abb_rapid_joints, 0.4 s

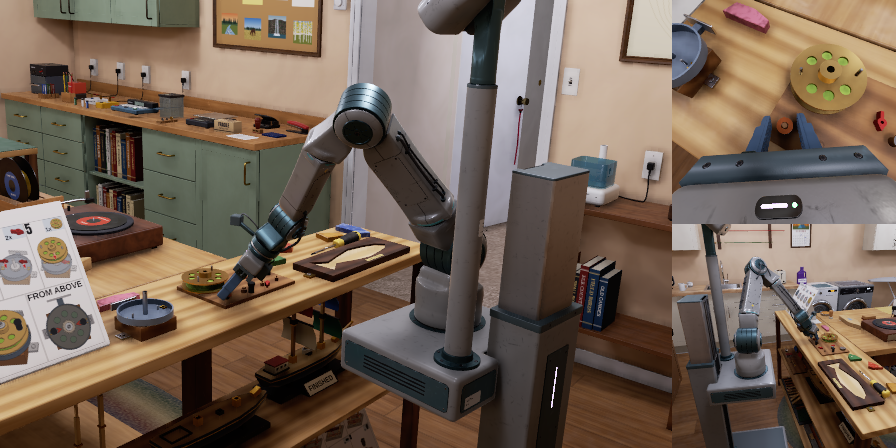R joints 96 -37 123 133 123 33 68, 462 295 30, 49 39 -78, 63 -78 1, 36. Torso joints 485. Base. Camera -832 1265 658, 67 -68 -28, -70 -71 4
MoveAbsJ [96.2,-37.2,122.6,133.0,122.6,32.7,68.0], vmax, fine, tool0;
g_MoveTo 36.0;
Set_torso [484.7];
Set_base [0.0,0.0,0.0];

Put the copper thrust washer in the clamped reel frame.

MoveAbsJ [96.1,-37.0,122.6,133.0,122.5,32.5,68.1], vmax, fine, tool0;
g_MoveTo 20.0;
